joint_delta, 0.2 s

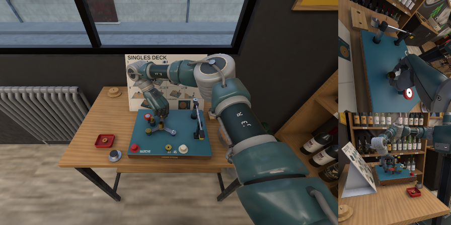R joints 97 12 -115 57 -65 111 9, 566 -102 882, 0 -1 -100, -85 -52 0, 10, tips 14 29 124, 15 64 125, 7 45 63, -10 42 56, -22 42 51. Torso joints 621. Base. Camera 133 -23 1345, 68 -18 -71, -26 -97 0

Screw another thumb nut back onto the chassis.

R476525533438599486707490t504514496i502487496m500500500r500500500l501499500 B500500500
